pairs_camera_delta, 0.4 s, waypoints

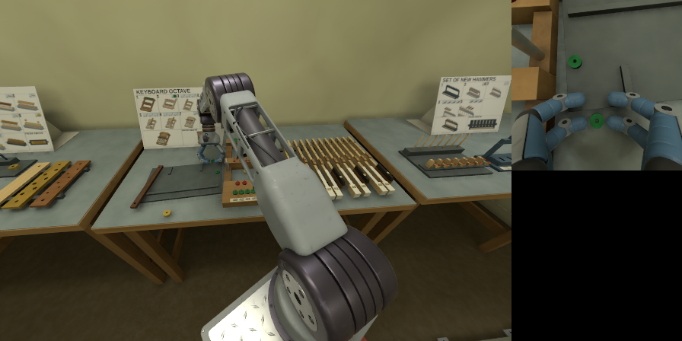R -211 -37 832, 4 96 27, -100 5 -5, 27, tips 18 -22 130, 18 22 130, -18 21 130, -18 -21 130. Base. Head -35 43. Camera 542, 0 -74 -68

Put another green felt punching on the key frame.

position x=+0 y=+2 z=+3 rotation rx=-0.2 ry=+0.2 rz=+0.1 grip=-11 thumb thumb_x=+0 thumb_y=+6 thumb_z=+0 index index_x=+0 index_y=-5 index_z=+0 middle middle_x=+0 middle_y=-4 middle_z=+1 ring ring_x=+0 ring_y=+4 ring_z=+1
